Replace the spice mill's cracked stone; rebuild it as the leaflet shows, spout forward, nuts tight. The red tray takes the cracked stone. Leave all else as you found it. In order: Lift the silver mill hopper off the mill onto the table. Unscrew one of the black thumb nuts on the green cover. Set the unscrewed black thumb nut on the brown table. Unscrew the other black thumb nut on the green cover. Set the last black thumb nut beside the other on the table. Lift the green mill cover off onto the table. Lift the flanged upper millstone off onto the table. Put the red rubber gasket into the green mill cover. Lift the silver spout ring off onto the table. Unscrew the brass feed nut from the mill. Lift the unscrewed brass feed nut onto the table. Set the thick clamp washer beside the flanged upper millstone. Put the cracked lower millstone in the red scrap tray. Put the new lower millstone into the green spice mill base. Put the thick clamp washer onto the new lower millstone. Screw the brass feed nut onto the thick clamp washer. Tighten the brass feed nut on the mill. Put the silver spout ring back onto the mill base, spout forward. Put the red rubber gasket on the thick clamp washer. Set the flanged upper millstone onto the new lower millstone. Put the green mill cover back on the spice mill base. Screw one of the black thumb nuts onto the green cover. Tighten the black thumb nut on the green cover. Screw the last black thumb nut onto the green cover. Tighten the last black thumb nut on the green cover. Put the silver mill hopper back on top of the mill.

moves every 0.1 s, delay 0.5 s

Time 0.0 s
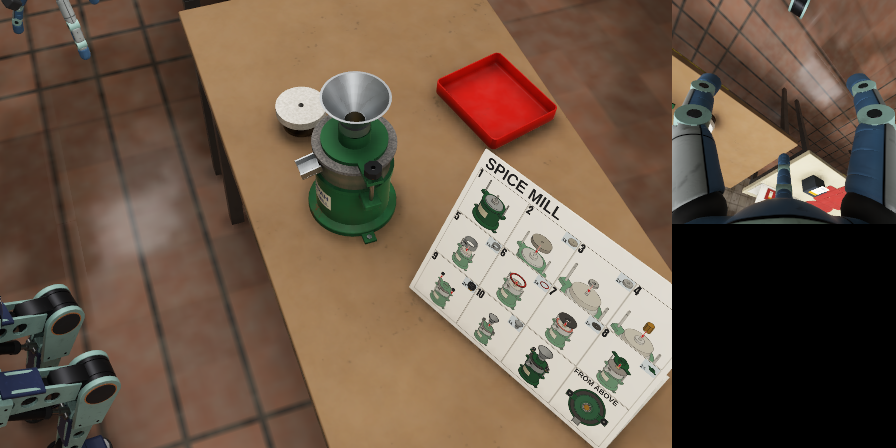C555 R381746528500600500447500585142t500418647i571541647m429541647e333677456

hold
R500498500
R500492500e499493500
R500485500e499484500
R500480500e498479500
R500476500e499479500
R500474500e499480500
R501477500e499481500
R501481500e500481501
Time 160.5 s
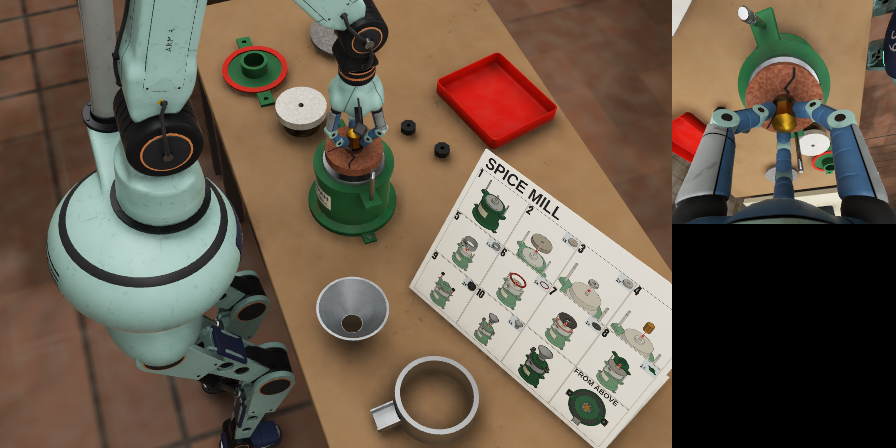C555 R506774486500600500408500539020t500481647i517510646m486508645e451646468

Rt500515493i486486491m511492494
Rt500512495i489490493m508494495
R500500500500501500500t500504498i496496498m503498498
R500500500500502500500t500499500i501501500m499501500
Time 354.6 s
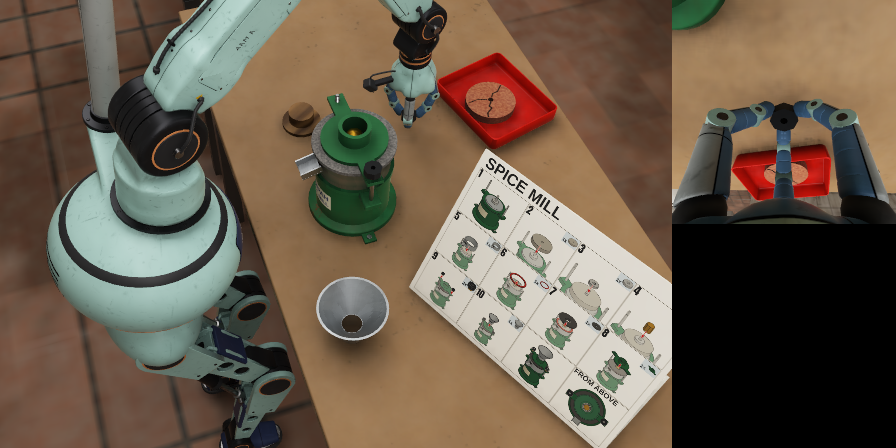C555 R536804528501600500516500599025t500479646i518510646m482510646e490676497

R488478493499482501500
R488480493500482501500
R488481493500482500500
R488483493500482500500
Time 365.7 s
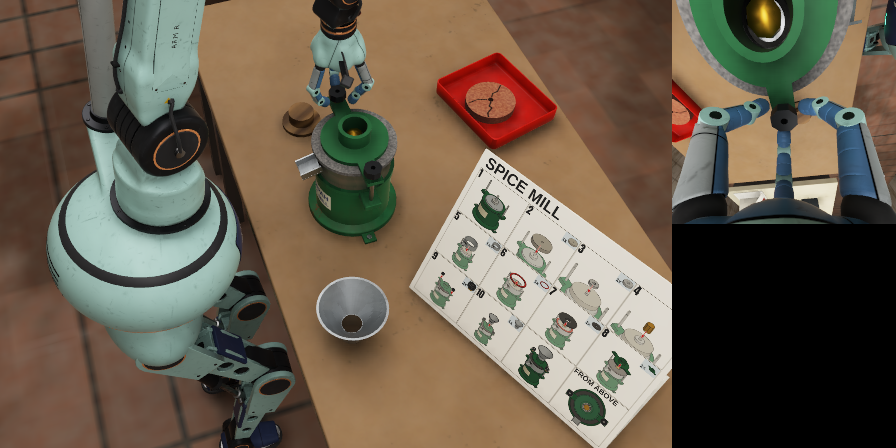C555 R500769508499600501404499529039t500472646i524514646m477513647e450646470

hold
R500500500500500500500
Rt500505500i496498500m505497500
R500500500500501500500t500510500
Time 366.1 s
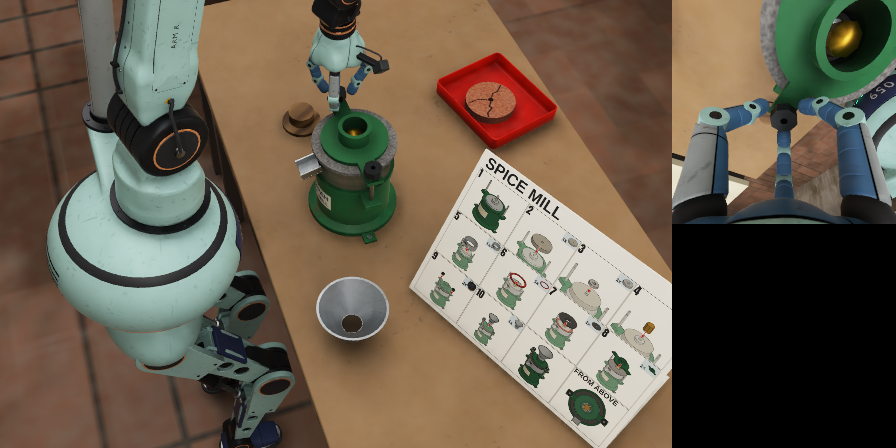C555 R499769508500600500409500458039t500472646i524514646m477513647e449646470

R500500500500502500500t500504500i496498500
R500500500500502500500t500502500i496498500m505497500
R499500499500502500500t500504498i496497498m504498498
Rt500513495i487492493m514492493
R500500500500505500500t500520491i478488487m522488486
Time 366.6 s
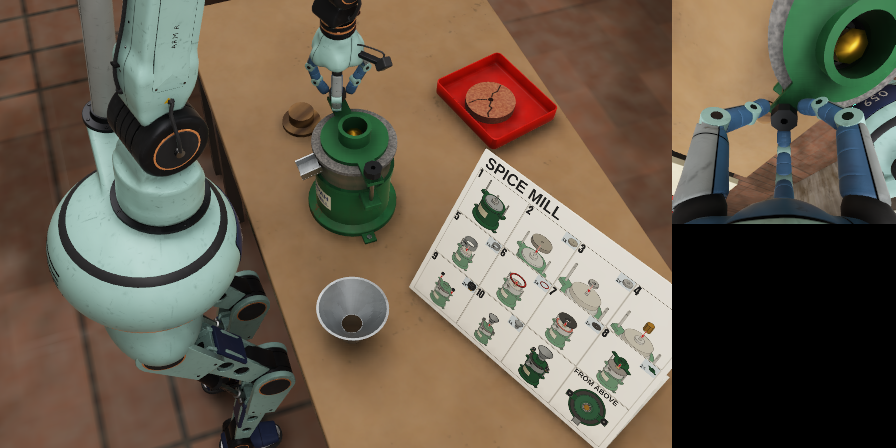C555 R499769508500600500411500454034t500475646i522513646m479512647e450646470

R500500500500521500500t500516493i483491491m518490490
R500500500500538500500i483491491m517489490
R500500500500547500500
R500500500500551500500t500517492i480490489m519487488
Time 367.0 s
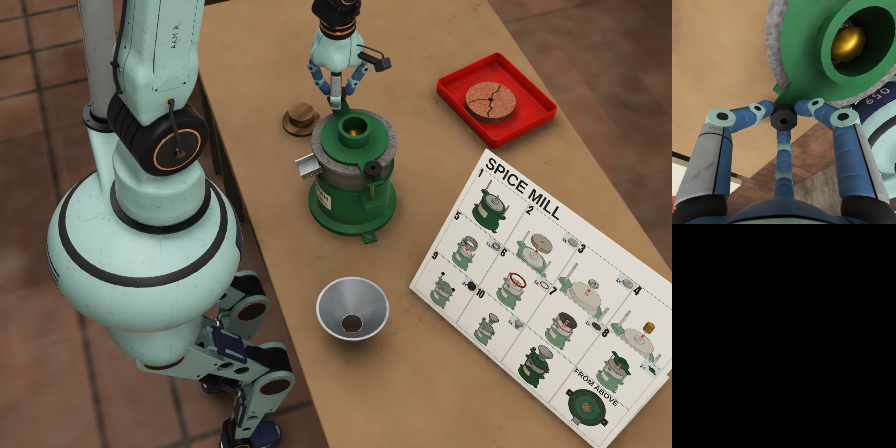C555 R499769508500600500410500457027t500478647i520511646m482510647e449646470

R501500499500551501500t500519490i477488487m521486486
R501499499500553501500t500521489i475487485m523485484
R500499500500553500500m524484484
R500499500500552500500t500520490
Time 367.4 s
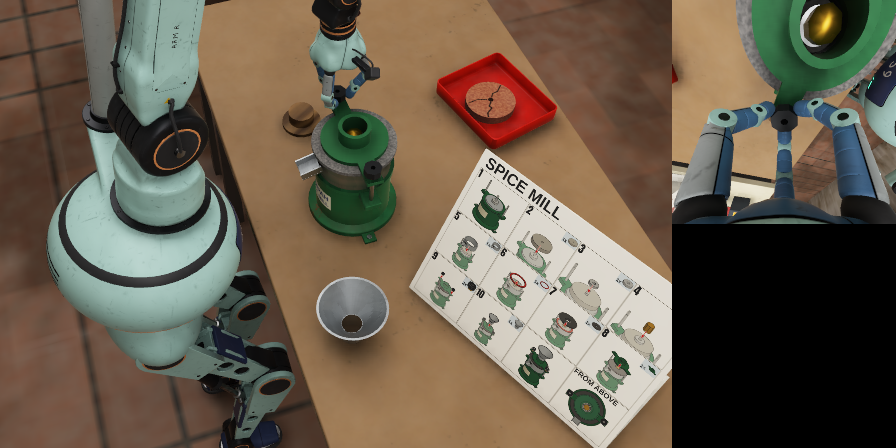C555 R499769508500600500400500496025t500480646i519510646m483510646e449646470

R501499499500552500500
R501500499500553500500
R500499499500553500500
R500499499500553501500
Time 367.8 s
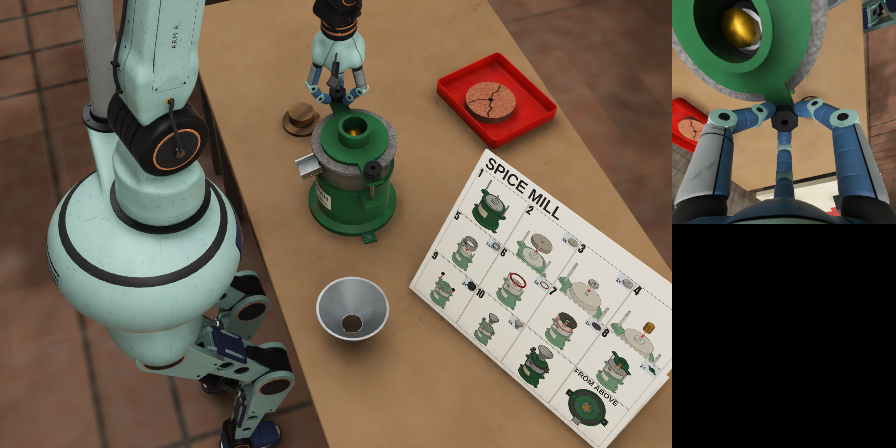C555 R500769507500600500426500568024t500480646i519510645m483510646e450646470

R501500499500551501500
R500499499500551500500
R500499499500552500500
R500500499500553500500i475488485m523483484
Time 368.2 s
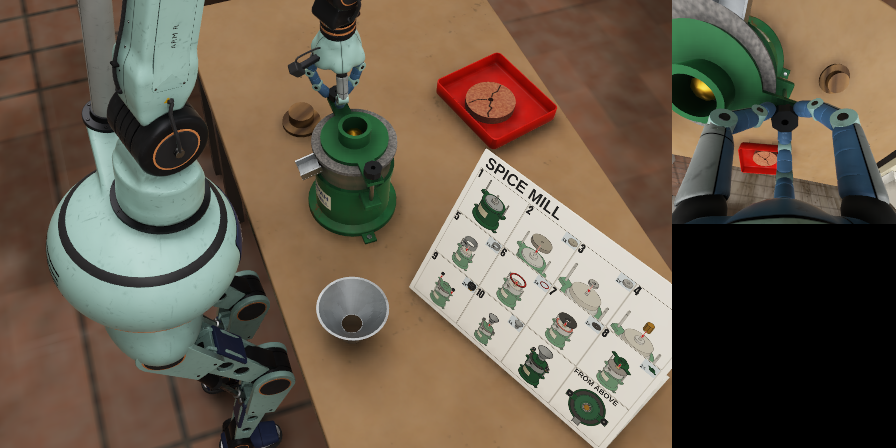C555 R500769507500600500497500600024t500481646i519510645m483511646e449646470

R500499499500553500500
R500499498500552501500
R500500498500552501500
R500500498500552500500
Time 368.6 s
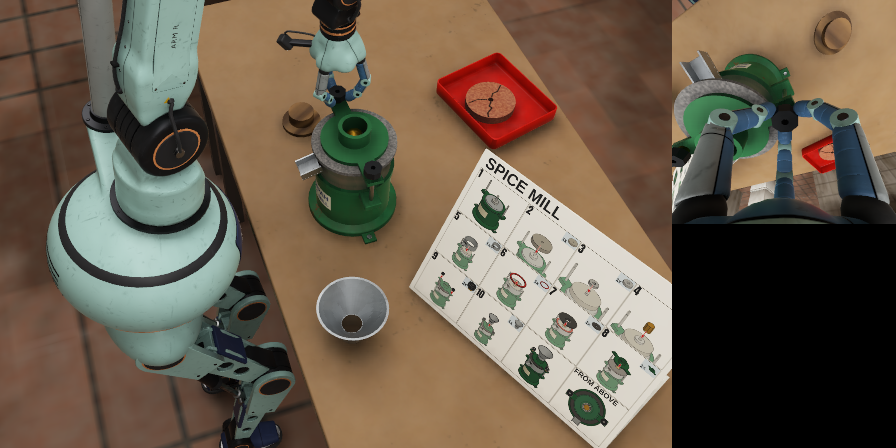C555 R499769507500600500568500573024t500481646i519510646m484511646e449646470

R499499499500552500500
R499499499500551500500i474489485m522483484
R499500499500551500500
R499499499500552500500
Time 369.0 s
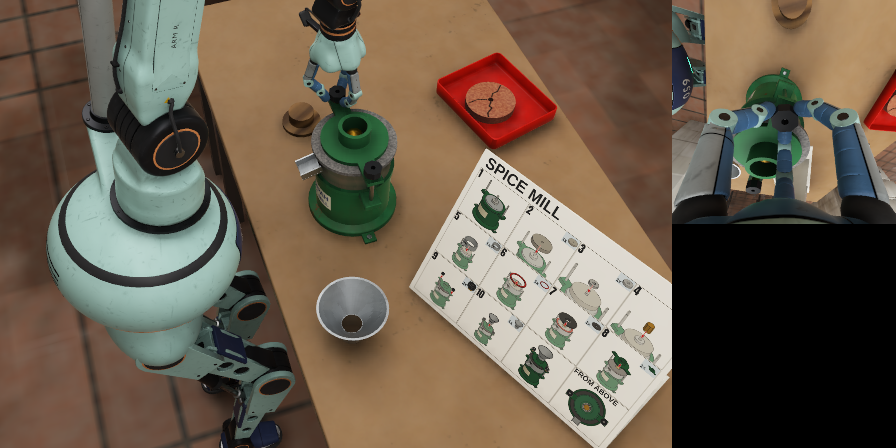C555 R499770507499600500600501502024t500480646i519510646m484510646e450646470

R499499499500552501500
R499500499499552501500
R499500499499552500500
R499499499500552500500
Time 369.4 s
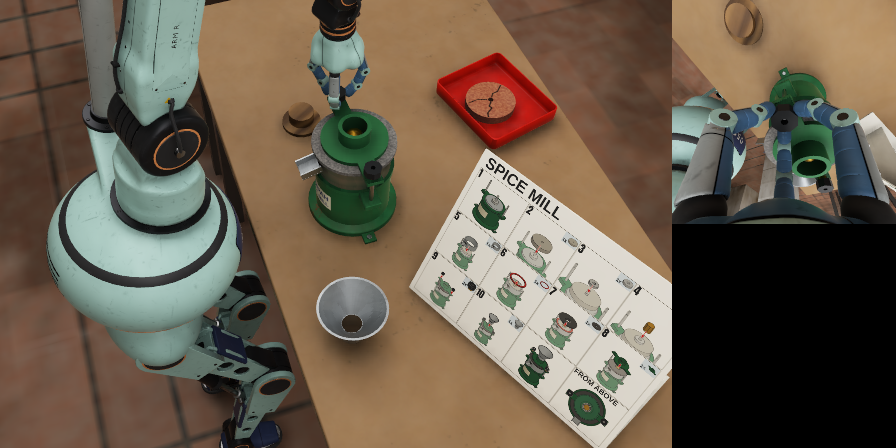C555 R499770507500600500572500431024t500480646i519510645m483510646e449646470

R499499499500553500500
R499500500500549500500
R499500500500530500500
hold
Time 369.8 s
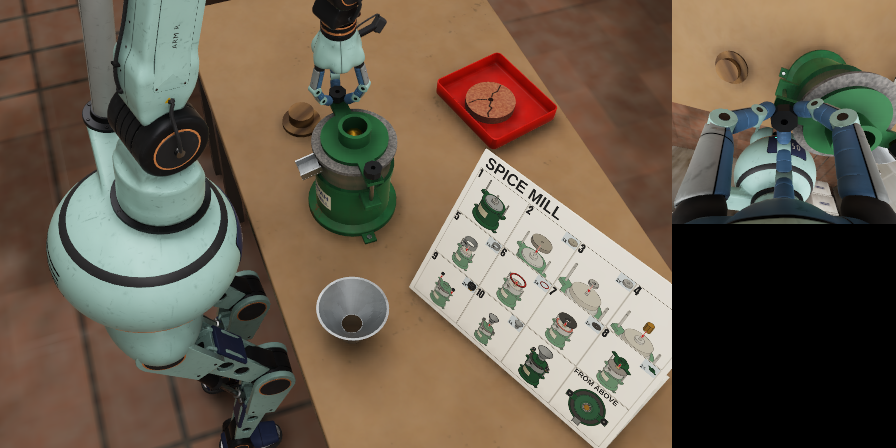C555 R499770508499600500501500400024t500480646i518510645m483510646e450646470

hold
hold
Rt500511495i487494494m512491493
R499499500500498501500t500499500i499500500m501500500
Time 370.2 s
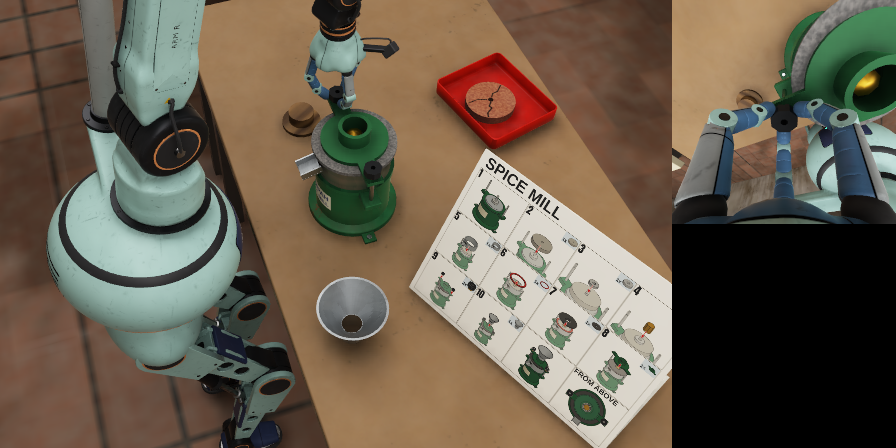C555 R499770508500600501434501425024t500480646i518510645m483509646e450646470

Rt500498500i502501500m498501500
R499500500499494500500t500496500i503502500m497502500
R499500500500478500500t500497500i503502500m497502500
R499500500500461500500
R500500499500452500500t500498500m497502500
R500500499500448500500t500498500
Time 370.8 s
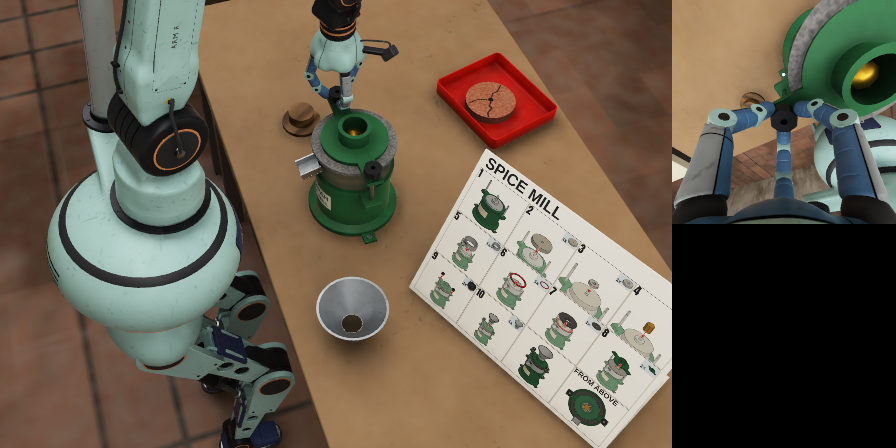C555 R499769508500600501432500427026t500479646i519511646m482510646e450646470

R500500499501447500500i501500500
R500500499501448500500
R500500499500448499500i501501500
R500500500500448499500
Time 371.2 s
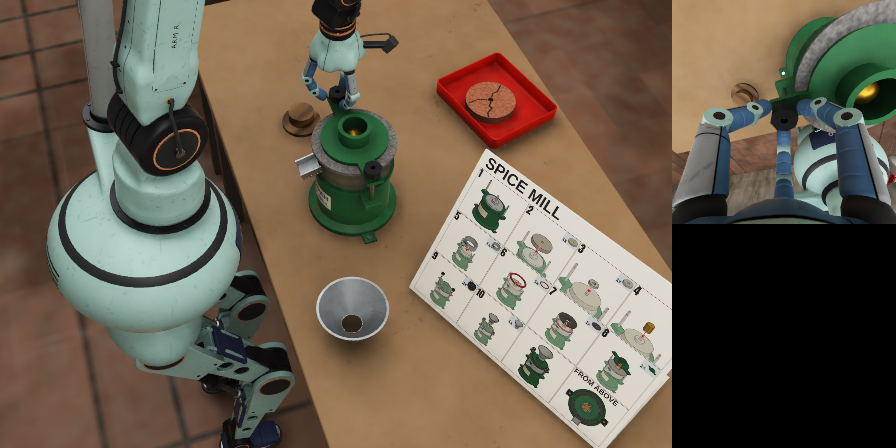C555 R499769508499600500458500409034t500475647i522513646m479512646e450646470

R500500500500449500500
R501500499500448500500
R501500499500449500500
R501500500500448500500
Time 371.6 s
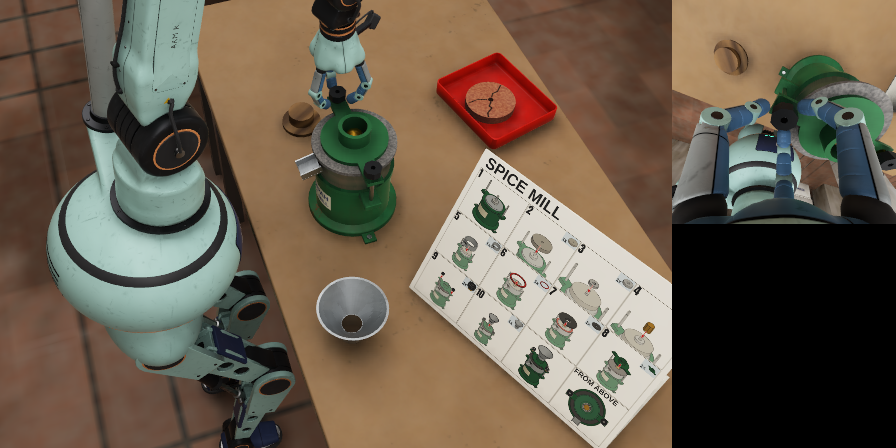C555 R499769507499600500535501407037t500473647i523513646m477513646e449646470

R501500500500447500500
R500500500500448500500m499501500
R500500500500449500500
R501500501500448500500
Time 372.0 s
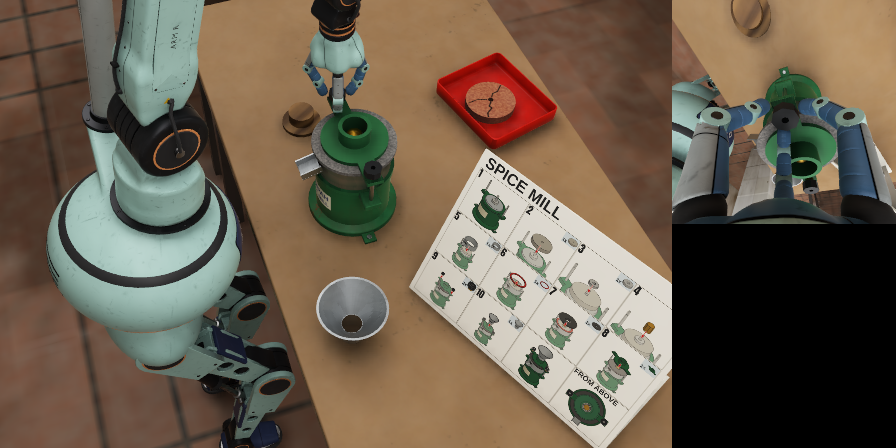C555 R499769507500600500592500460038t500473647i524514646m477513646e449646470

R501500501500448500500
R500500501500448500500
R500500500500448500500
R500500500500448500500
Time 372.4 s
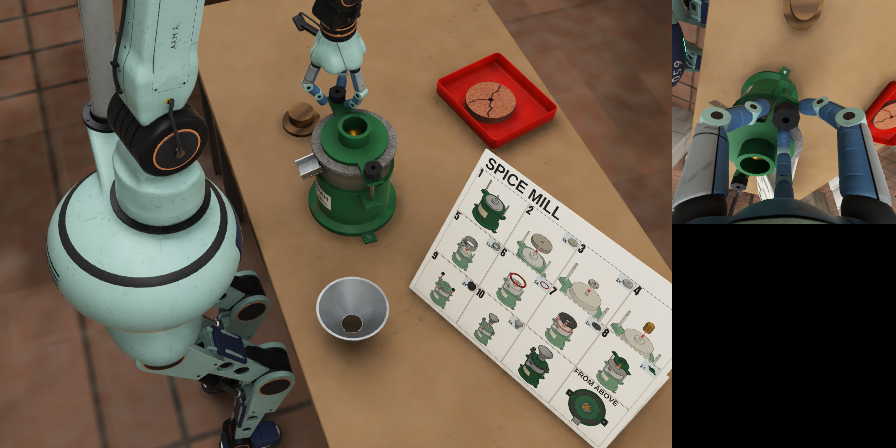C555 R499769507500600500593500537038t500473647i524514646m477513646e449646470

R500500501500448500500
R500500501500449499500
R500500501500449499500
R500500501500448500500
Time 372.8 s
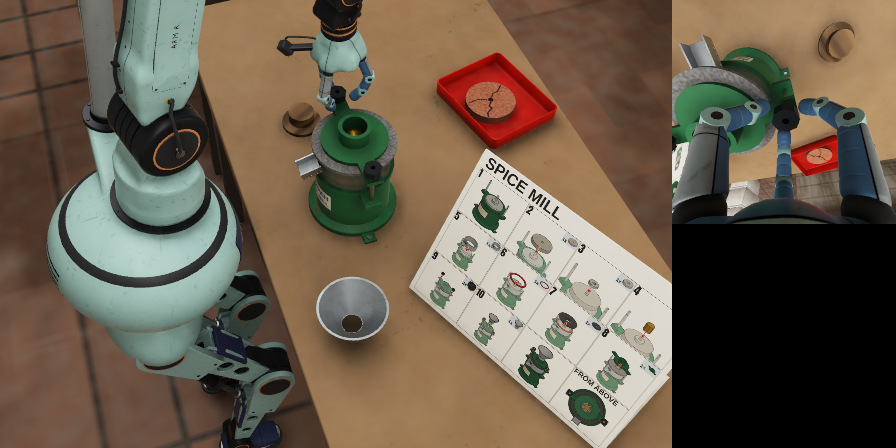C555 R500769507500600500539500592039t500473647i524514646m476514646e450646470

R500500500500448500500
R500500500500448500500
R499500500500448500500
R499500500500448500500
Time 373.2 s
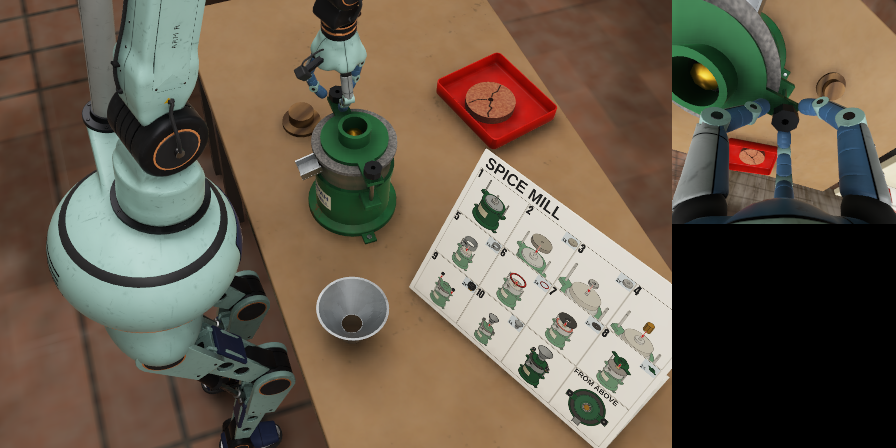C555 R500769507500600500462500593039t500473647i524514646m476514646e450646470

R499500500500447500500
R499500500501452500500
R500500500501470500500
hold
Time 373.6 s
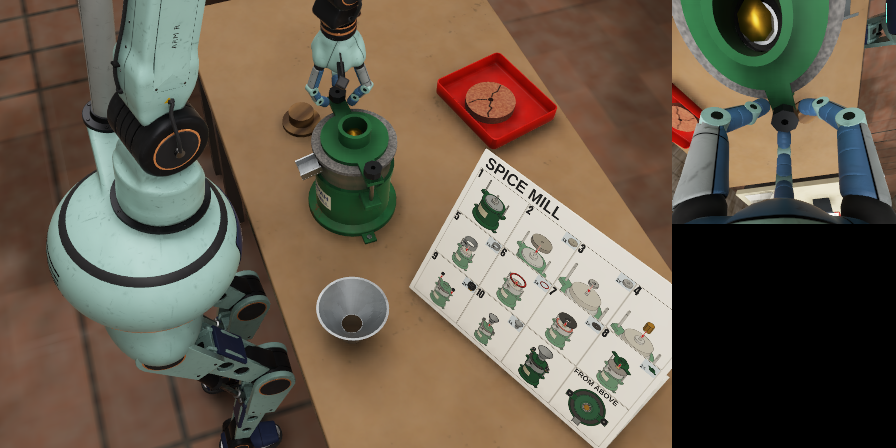C555 R500769508500600500407500538039t500473647i524514646m476514646e450646470

hold
R500500500500500500500
hold
Rt500505500i496497500m504497500
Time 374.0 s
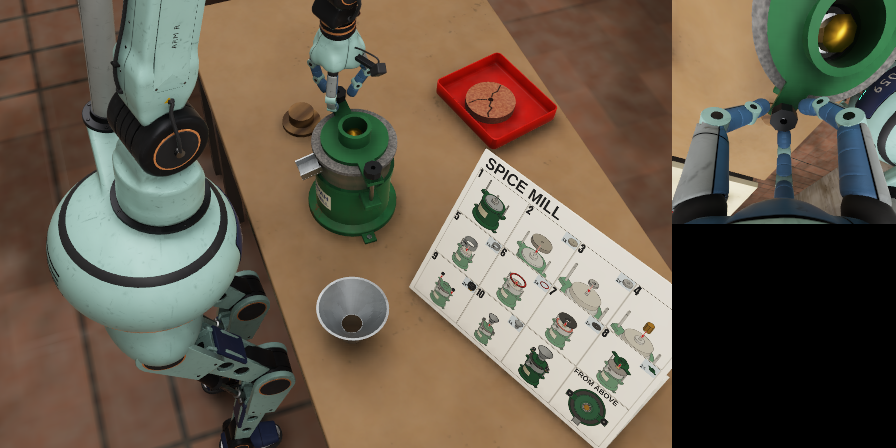C555 R499770508499600500407500462039t500473647i524514646m476514646e450646470

Ri492495500m509495500
R500500500500501500500t500505500i497498500m505497500
R500500500500502500500t500505500i496498500m504498500
R500500500500502500500t500504499i495497498m505497498
R500500500500502500500t500511494i485491492m515491492
R500500500500505500500t500519490i476486485m524486485
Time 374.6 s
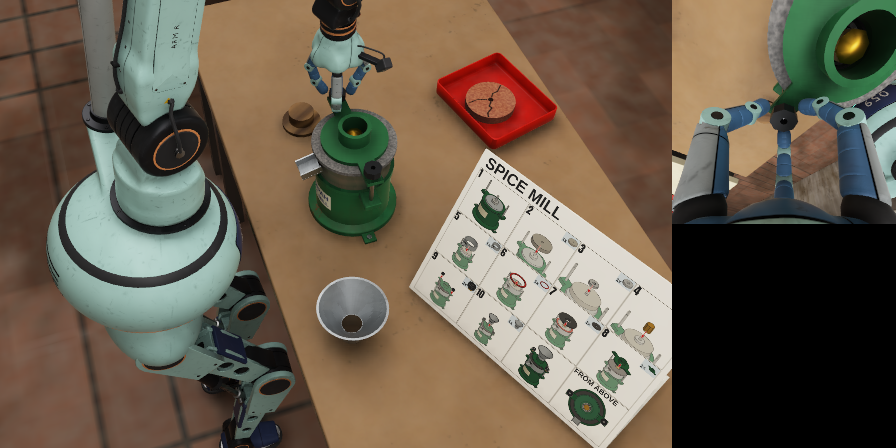C555 R499769508499600501411500454037t500474647i523514646m477514646e450646470

R500500500500521500500t500520489i474486483m526485483
R501499500499538500500i475486484m524485484
R501499500499548500500
R501499500500551500500
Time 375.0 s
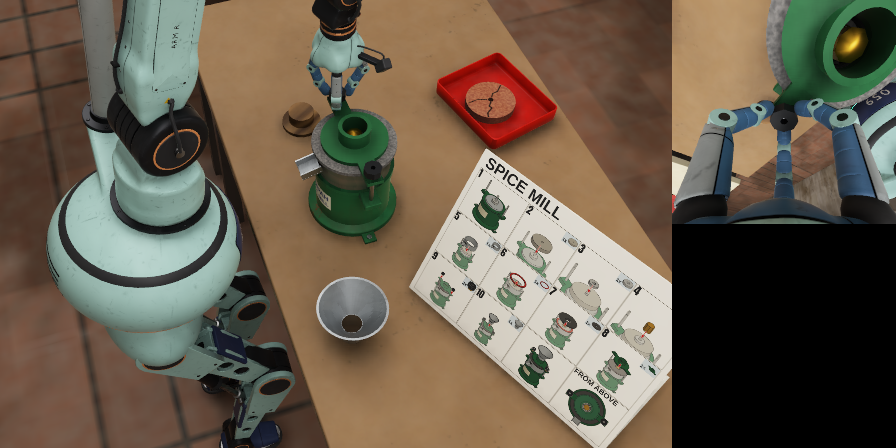C555 R499769508499600501410500456027t500479647i519511647m481511647e450646470

R501499499500552500500
R501499499500552500500
R501499499500552500500
R501499499500552500500
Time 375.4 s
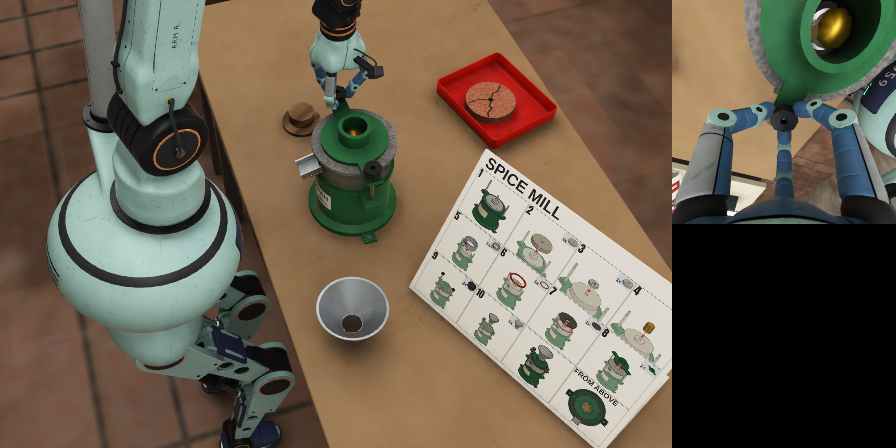C555 R499770508500600500401500486024t500480646i517510646m483510646e450646471

R501499499500553500500
R500499498500553500500
R500499498500552501500
R500499498500552501500
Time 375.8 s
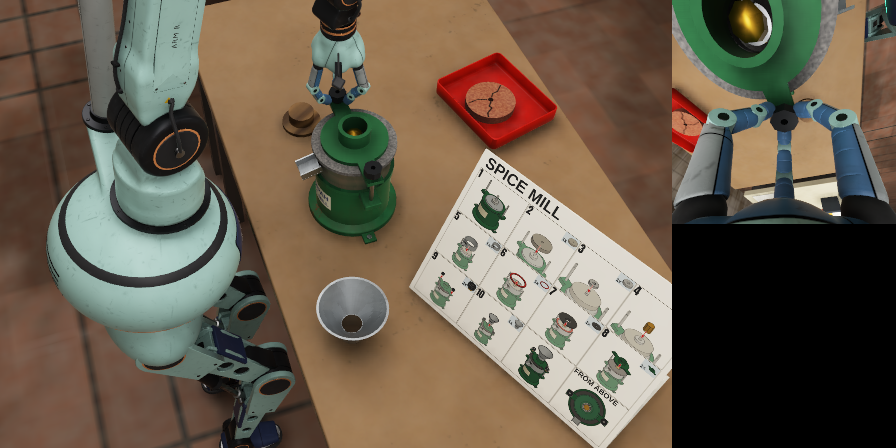C555 R500770508500600500420500560024t500480645i518510646m483510646e450646471

R500499498499552500500
R500499498499552500500
R500499498500552500500
R499499498500552500500
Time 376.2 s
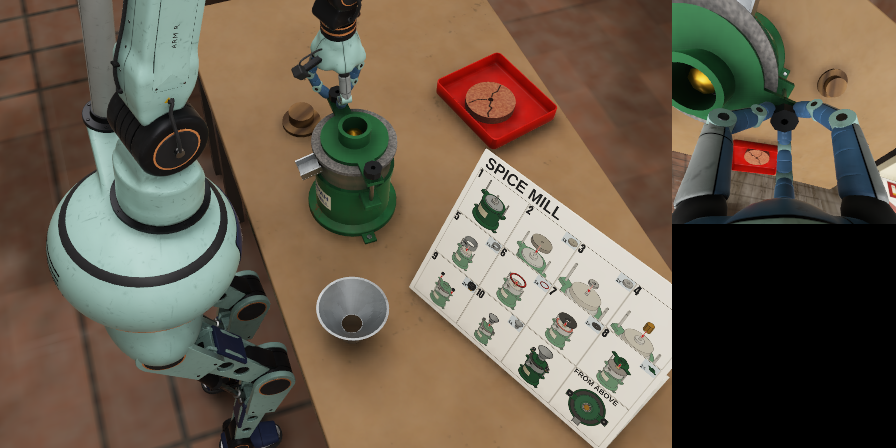C555 R500770508500600500486500599024t500480645i518510646m483511646e450646470

R499499498500552501500
R499499498500551501500
R499499499500553500500
R499499499500553500500t500519491i474487484
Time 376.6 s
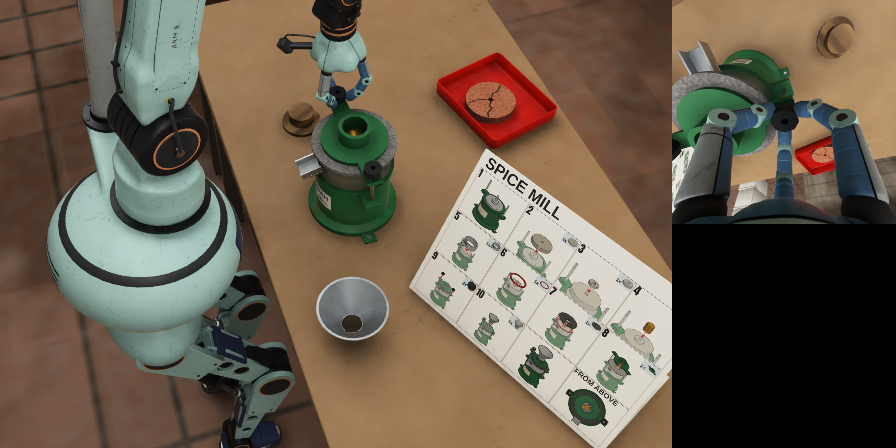C555 R500770507500600500561500579024t500480645i518510646m483511646e450646471

R499499499500552500500
R499499499500551500500
R499499500500552501500
R499499500500552501500
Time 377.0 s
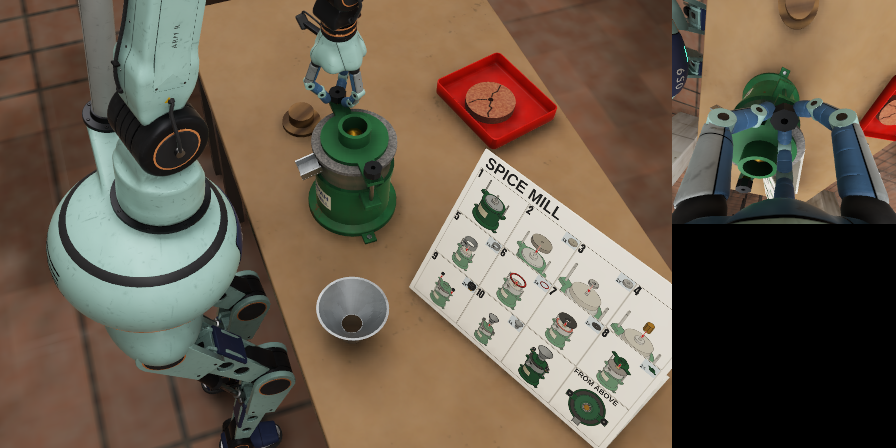C555 R500770507500600500599500512024t500480645i518510646m484511645e450646470

R499499500500551500500
R499499500499552500500
R499499500499552500500
R500499500500552500500
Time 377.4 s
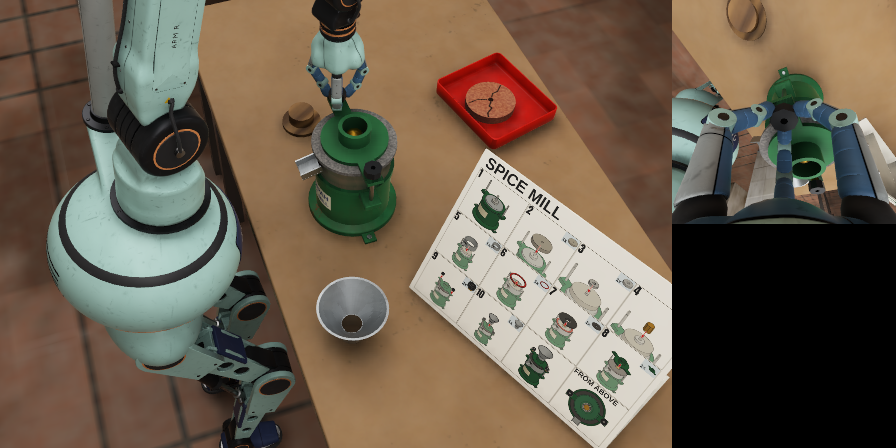C555 R499770507500600500578500437024t500480646i518510646m484510645e450646470

R500499500500552500500
R500499500500549500500
R500499500500531500500
R500499500
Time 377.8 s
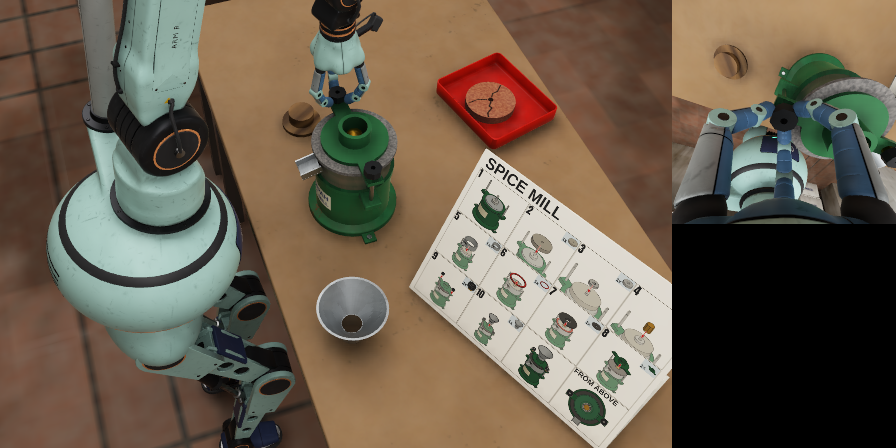C555 R499770507500600500510500400024t500480646i518510646m483510645e450646470

hold
hold
Rt500520490i474488484m523485485
hold
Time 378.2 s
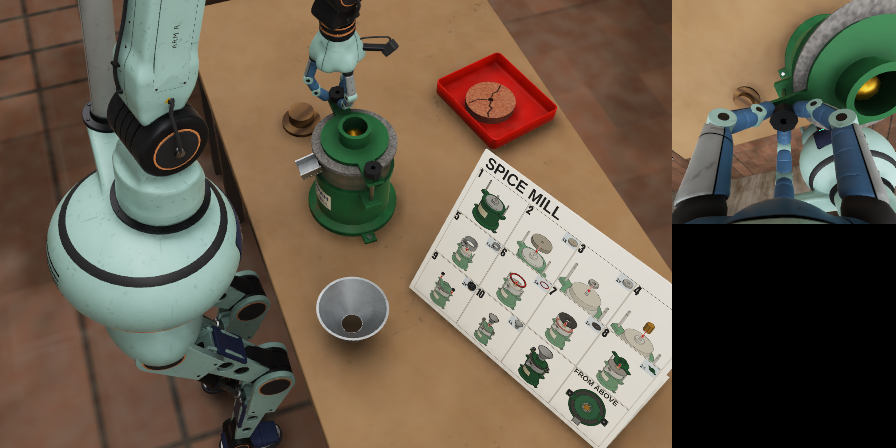C555 R499770508500600500438500422024t500479646i518510646m483510645e450646470

hold
R500498500
hold
hold
Rt500510496i486493494m512492494
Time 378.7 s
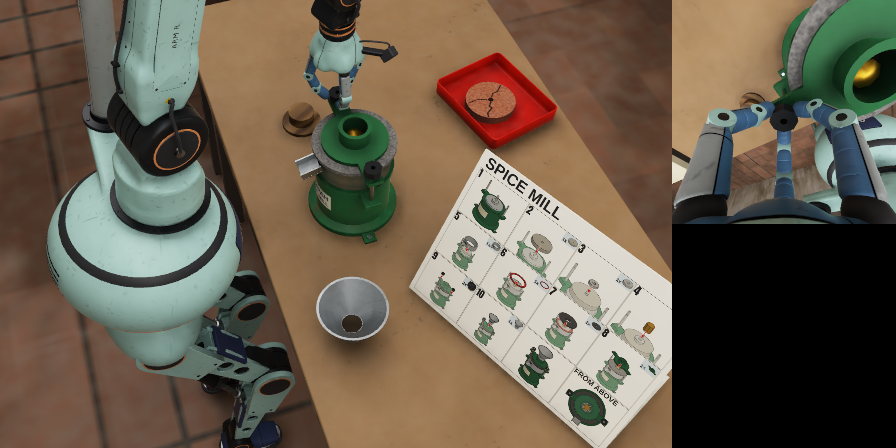C555 R499770508500600500431500428024t500480646i518510646m483510646e450646470

R500498500500499500500t500499500i500499500m501500500
R500499500500498500500t500498500i502501500m498501500
R500499500500495500500t500496500i503502500m497502500
R500499500500478500500i503502499m497502499
R499500499500461500500
R499500499500452500500t500498500i502501500m498501500
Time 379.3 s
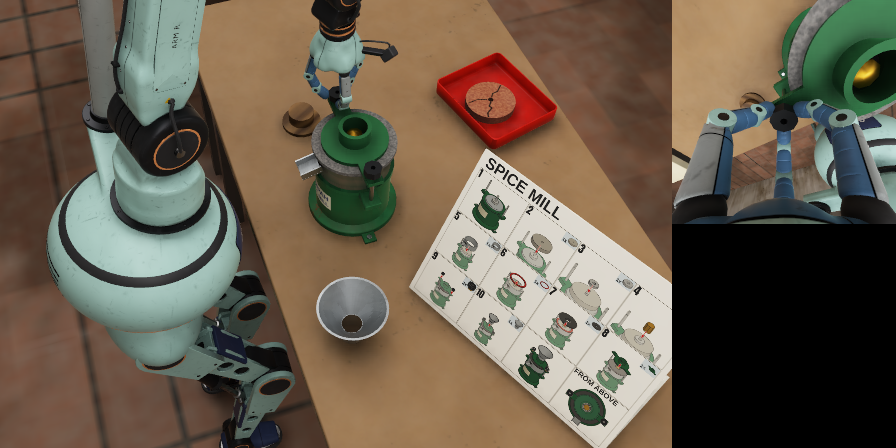C555 R499770508500600500431500428025t500479646i518511646m482510646e450646470

R500500499500449500500m498501501
R500500499500447500500t500498500i502501501
R500500499500448500500
R500500500500448500500m499501500
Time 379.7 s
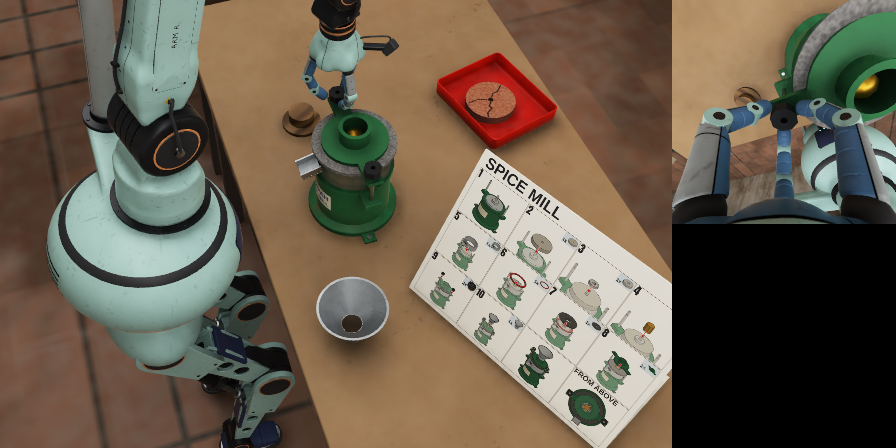C555 R499769508500600500450500413033t500475646i521513646m479512646e450646470

R500500500500448500500
R501500499500448500500
R501500499500448500500
R500500500500447500500
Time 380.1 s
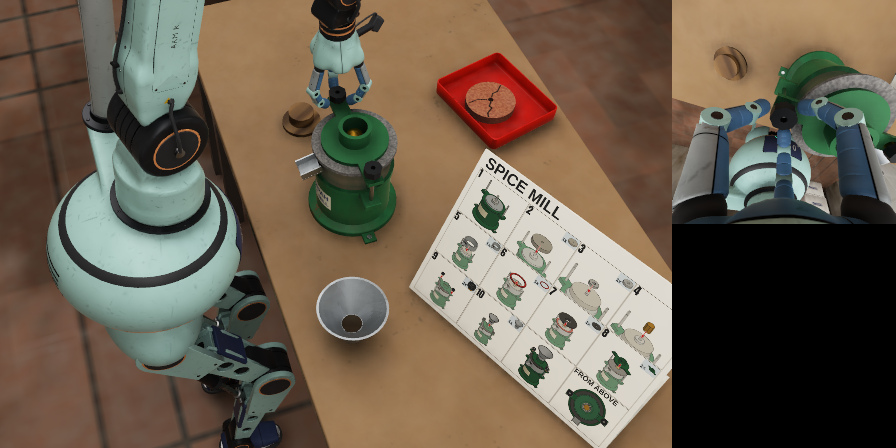C555 R499769507500600500526500403037t500473646i523513646m477513647e449646470

R500500500500448500500
R501500500500448500500
R501500500500448500500
R501500500500448500500
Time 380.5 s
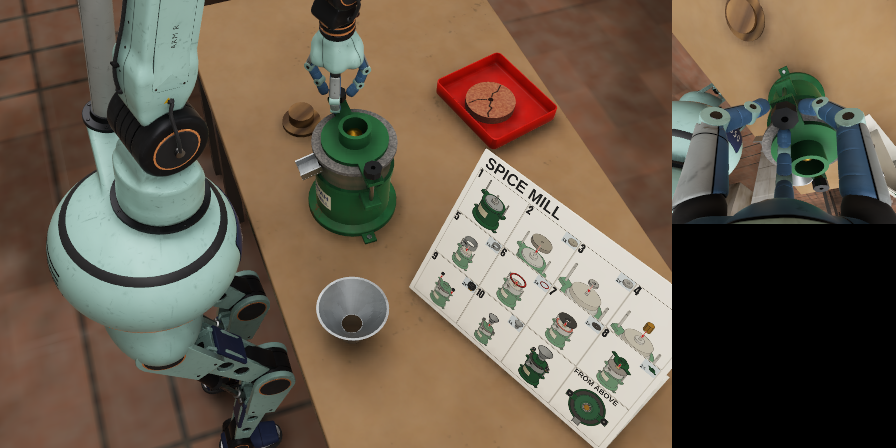C555 R499769507500600500587500450038t500473646i523514646m477514646e449646470

R501500500500448500500
R500500501500448500500
R500500501500448500500
R500500501500448500500
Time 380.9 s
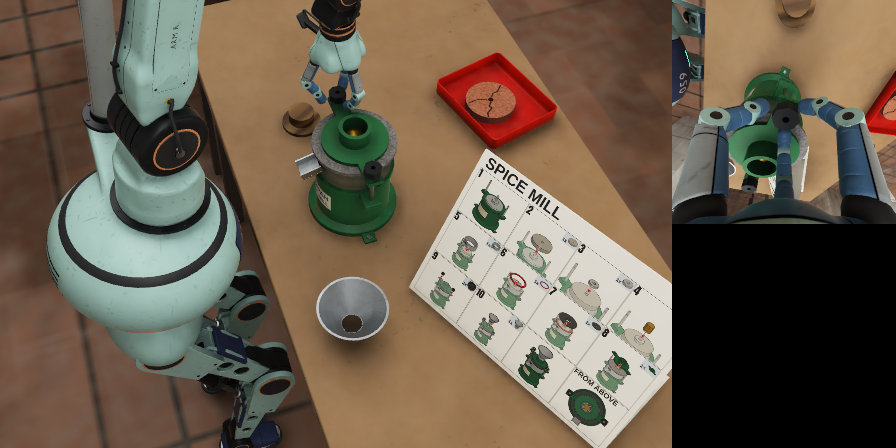C555 R499769507500600500596500527039t500473646i523514646m476514646e449646470

R501500501500449500500
R500500501500448500500
R500500500500448500500
R500500500500449500500
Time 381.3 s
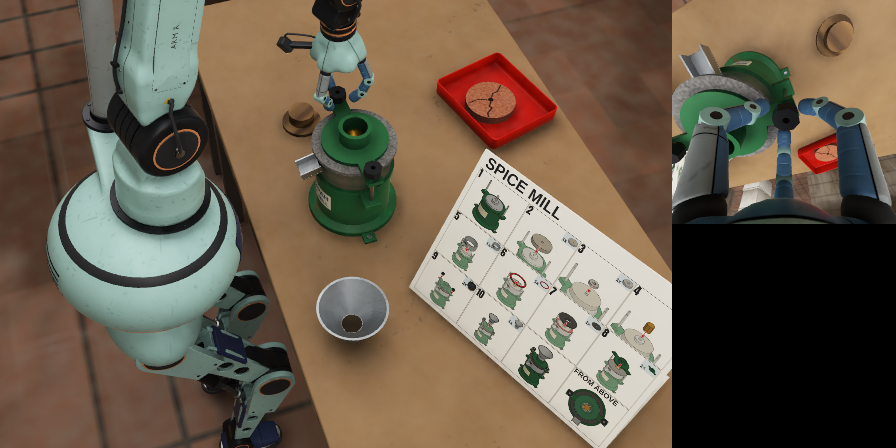C555 R500769507500600500548500588039t500473646i523514646m476514646e449646470

R500500501500448500500
R499500501500448499500
R499500500500448499500
R499500500500447500500
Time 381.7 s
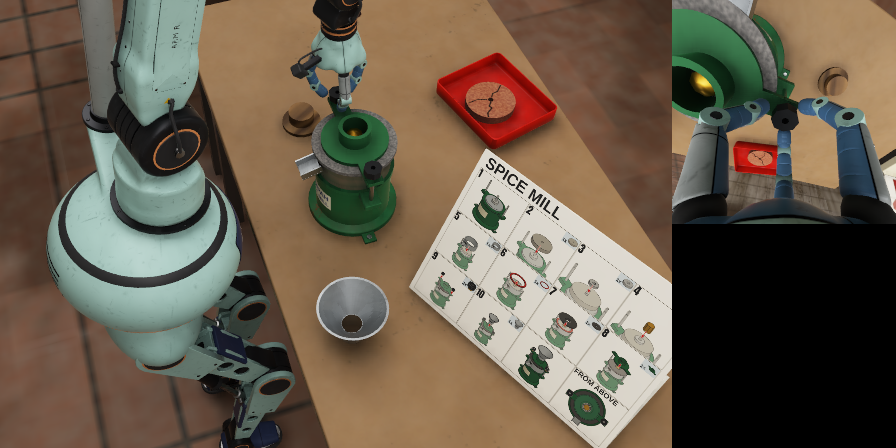C555 R500770507500600500471500596039t500473646i523514646m476514646e450646470

R500500500500449500500
R500500500500448500500
R499500500500452500500
R499500500500469500500
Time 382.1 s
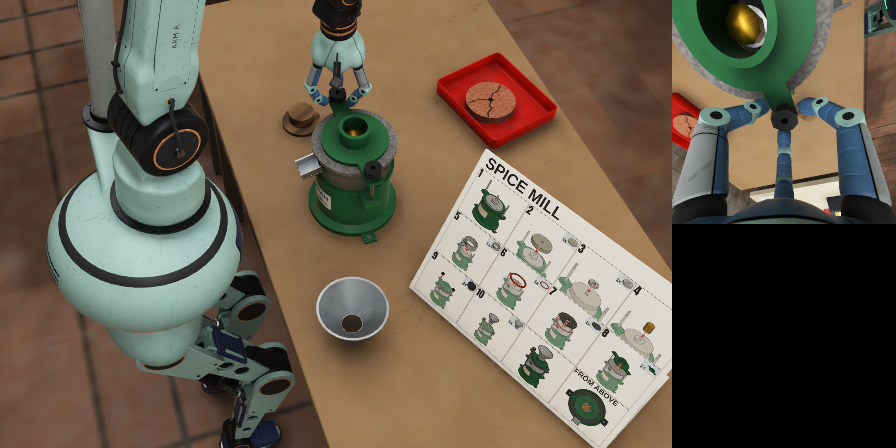C555 R500770508500600500411500547039t500473646i523514646m476514646e450646470

hold
hold
hold
hold
